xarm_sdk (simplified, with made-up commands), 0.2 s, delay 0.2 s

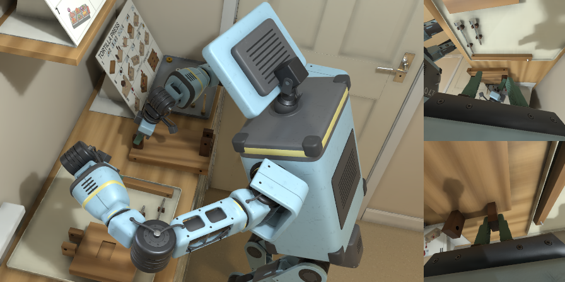R 564 30 79, 35 9 -93, -28 96 -1, 17. L 495 303 205, -6 -58 -81, 99 -10 0, 53. Base. Camera -92 1142 1380, 23 -67 -71, -90 -42 10
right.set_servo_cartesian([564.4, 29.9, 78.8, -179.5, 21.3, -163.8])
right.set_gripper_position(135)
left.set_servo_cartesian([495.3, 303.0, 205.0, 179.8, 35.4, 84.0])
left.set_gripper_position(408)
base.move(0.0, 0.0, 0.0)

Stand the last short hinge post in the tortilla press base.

right.set_servo_cartesian([556.5, 17.8, 78.9, -179.6, 21.3, -164.8])
right.set_gripper_position(0)
base.move(0.1, 0.1, 0.0)
